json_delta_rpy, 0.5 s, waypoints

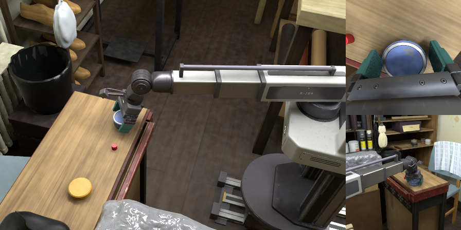R 732 241 761, 34 22 -91, 54 -84 0, 94. Base. Camera 378 1075 1796, 13 -66 -74, -96 -26 6

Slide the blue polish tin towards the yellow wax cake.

{"arm": {"grip": 0.80}, "base": {"forward": -0.6, "left": 0.0, "turn_left": 0.0}}
